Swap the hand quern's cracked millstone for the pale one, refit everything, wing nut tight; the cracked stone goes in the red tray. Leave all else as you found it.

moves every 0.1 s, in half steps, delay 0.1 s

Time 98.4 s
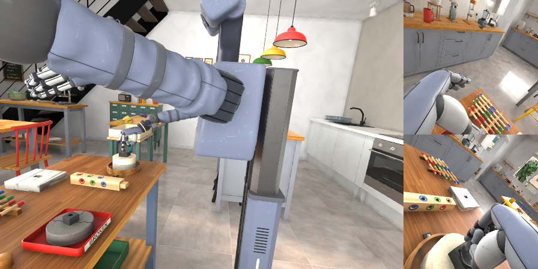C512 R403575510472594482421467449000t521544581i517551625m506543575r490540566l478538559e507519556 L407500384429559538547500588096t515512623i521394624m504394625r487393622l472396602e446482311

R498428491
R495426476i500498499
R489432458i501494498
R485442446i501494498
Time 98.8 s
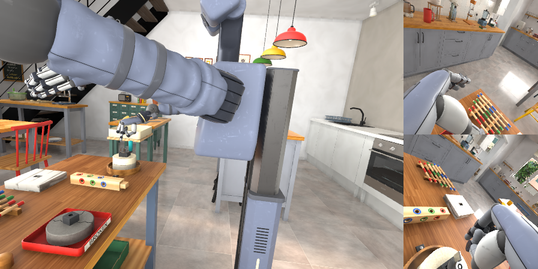C512 R402561506472594482421467449000t521544581i517551626m506543575r490540566l478538559e507514557 L408500384428559538547500588096t515512623i521394624m504394625r487393622l472396602e446482311

R483454445i500500501
R485464451i500502501e468498494
R488470461e474498495
R492478473
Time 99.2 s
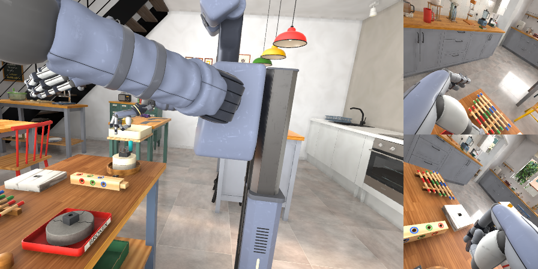C512 R398551496472594482421467449000t521544581i517548625m506543575r490540566l478538559e501515556 L407500384429559538547500588096t515512623i521394624m504394625r487393622l472396602e446482311

R498490487i500499500
hold
hold
Ri500501500
Rt499501507i499510503m500500504r500500501
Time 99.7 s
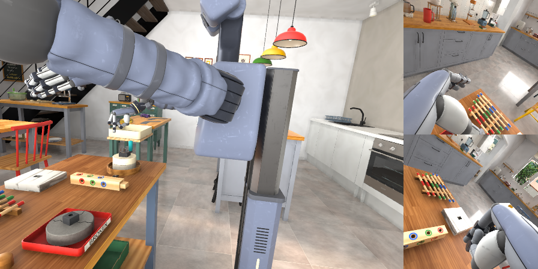C512 R398549493472594482421467449000t521544580i518547624m506543575r490540566l478538559e498515555 L408500384428559538547500588096t515512623i521394624m504394625r487393622l472396602e446482311

Rt498493527i498524505m499501520r500499513l501499506
Rt496470542i500542503m498522541r499507537l500501527
Rt495447534i503548498m498555544r497544553l497525546
Rt496453517i503532497m499553529r497561541l492559538
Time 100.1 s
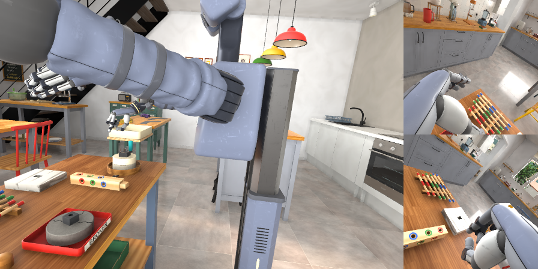C512 R398549493472594482421467449020t518529616i517576629m505553607r489541593l479536577e498515555 L408500384429559538547500588096t515512623i521394624m504394625r487393622l472396602e446482311

Rt498471501i502521495m500536509r499552517l494560517
Rt499488498i502509497m500519500l498541496
Rr500513498
Rm500506500l501507496
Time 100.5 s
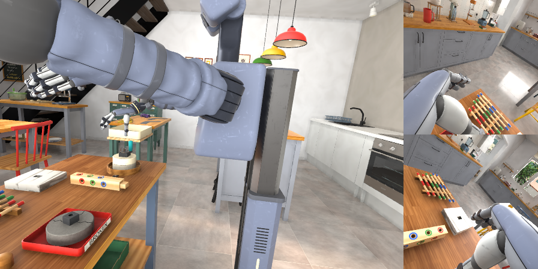C512 R398549493472594482421467449096t515489623i520602625m504603625r488600623l472600605e498515555 L408500384428559538547500588096t515512623i521394624m504394625r487393622l472396602e446482311

Ri501504499l500502499
Rl500502499
Rl500500501
Rl500501500
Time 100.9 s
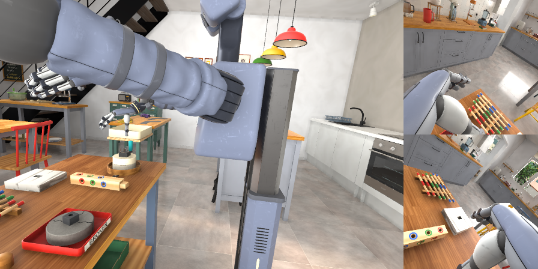C512 R398549493472594482421467449096t515487623i521605625m504606625r487606622l472604602e498515555 L408500384429559538547500588096t515512623i521394624m504394625r487393622l472396602e446482311

hold
hold
hold
hold
